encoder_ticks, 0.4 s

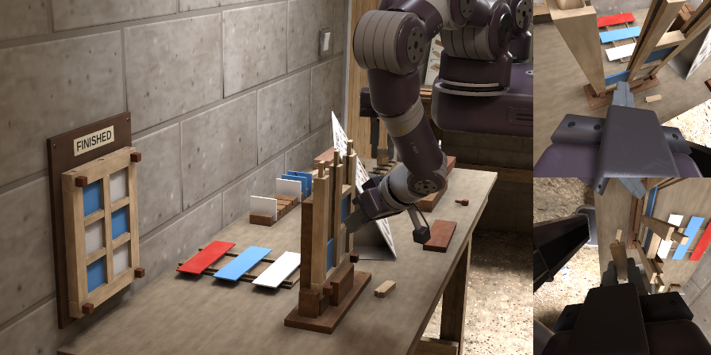R joints -62 39 7 114 -1 21 -42, 230 133 312, 0 -1 -100, 97 26 0, 21. L joints 73 69 29 123 -69 -53 -52, 252 251 195, 67 -38 -64, -50 -87 0, 0. Torso joints 943. Base. Camera -145 1703 710, 35 -89 -27, -93 -37 1
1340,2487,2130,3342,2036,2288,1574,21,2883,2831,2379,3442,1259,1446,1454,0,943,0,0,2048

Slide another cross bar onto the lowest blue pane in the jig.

1330,2610,2057,3110,2049,2467,1717,16,2883,2830,2380,3443,1260,1445,1453,0,943,0,0,2048
